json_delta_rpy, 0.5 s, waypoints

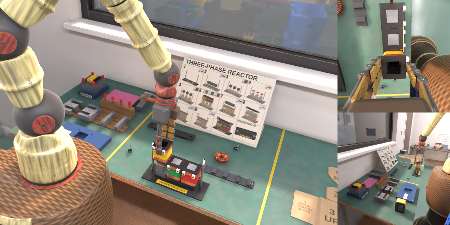R 343 -215 154, 0 -1 -100, -100 -5 0, 54. Base. Camera -445 -601 878, 75 35 -56, 46 -89 6

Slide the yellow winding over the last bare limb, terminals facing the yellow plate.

{"arm": {"position": {"x": -0.6, "y": 0.5, "z": -26.6}, "rotation": {"roll": 0.0, "pitch": 0.1, "yaw": 0.0}, "grip": 0.34}, "base": {"forward": 0.1, "left": 0.0, "turn_left": 0.0}}
